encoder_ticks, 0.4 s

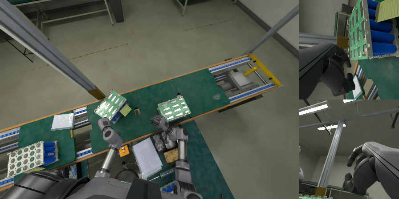R joints -11 -3 85 115 -75 -94, 335 34 1106, 18 95 -24, 37 16 92, 7, tips 16 31 108, 22 62 109, 5 43 74, -11 40 66, -27 38 59. L joints -32 0 99 -64 -54 41, 240 401 1012, -20 64 -74, -93 -36 -5, 5, tips 15 -32 108, 22 -61 110, 5 -43 74, -11 -40 66, -27 -37 59. Torso joints 742. Base. Camera 215 11 1829, 36 7 -93, 20 -98 0
1920,2012,3014,3352,1191,976,7,16,31,108,22,62,109,5,43,74,-11,40,66,-27,38,59,1681,2046,3180,1323,1433,2517,5,15,-32,108,22,-61,110,5,-43,74,-11,-40,66,-27,-37,59,742,0,0,2048

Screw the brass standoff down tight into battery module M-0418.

1920,2011,3014,3352,1191,976,7,16,31,109,22,63,109,5,44,73,-11,40,66,-27,37,59,1707,2104,3224,1615,1424,2729,5,15,-32,108,22,-60,110,5,-43,74,-11,-40,66,-27,-37,59,742,0,0,2048
